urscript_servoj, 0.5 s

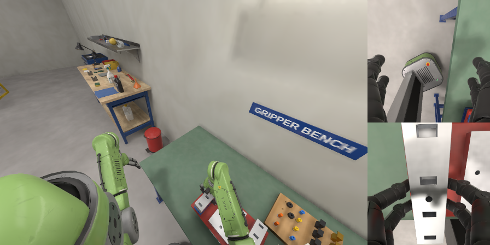R joints -28 -24 66 61 134 128 -78, 414 -22 139, 0 0 -100, -50 -87 0, 43, tips 18 -29 146, 18 30 146, -18 30 146, -18 -29 146. L joints 45 -36 86 65 115 154 -140, 326 443 244, 0 0 -100, 87 -50 0, 126, tips 18 74 147, 18 -74 147, -18 -74 147, -18 74 147. Torso joints 830. Base. Camera 114 29 886, 72 25 -64, 33 -94 0
servoj([-0.4857, -0.4265, 1.1545, 1.0601, 2.3385, 2.2377, -1.3654]) # right
rq_move(168) # right
set_thumb([0.018, -0.029, 0.146]) # right
set_index([0.018, 0.030, 0.146]) # right
set_middle([-0.018, 0.030, 0.146]) # right
set_ring([-0.018, -0.029, 0.146]) # right
servoj([0.7885, -0.6289, 1.5024, 1.1379, 2.0070, 2.6835, -2.4434]) # left
rq_move(0) # left
set_thumb([0.018, 0.074, 0.147]) # left
set_index([0.018, -0.074, 0.147]) # left
set_middle([-0.018, -0.074, 0.147]) # left
set_ring([-0.018, 0.074, 0.147]) # left
set_torso([0.830])
set_base([0.000, 0.000, 0.0000])

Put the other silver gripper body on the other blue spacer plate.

servoj([-0.4869, -0.4212, 1.1206, 1.0699, 2.3624, 2.1965, -1.3379]) # right
rq_move(198) # right
set_thumb([0.018, 0.001, 0.133]) # right
set_index([0.018, -0.012, 0.126]) # right
set_middle([-0.018, -0.012, 0.126]) # right
set_ring([-0.018, 0.013, 0.126]) # right
servoj([0.7892, -0.6297, 1.5015, 1.1393, 2.0078, 2.6827, -2.4434]) # left
set_base([0.000, 0.000, 0.0001])
